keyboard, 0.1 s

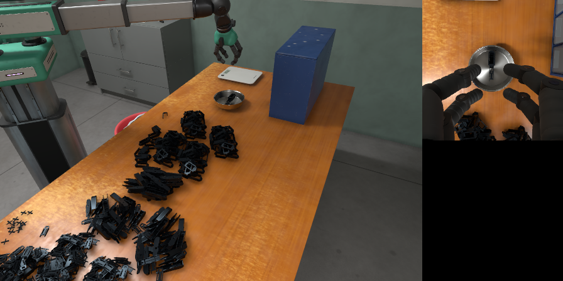R 63 460 1186, 15 94 30, 90 0 -44, 27, tips 18 -21 147, 18 22 147, -18 22 147, -18 -22 147. Camera 698, -2 61 79, 100 4 0

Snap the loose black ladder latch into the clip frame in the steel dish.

> f5
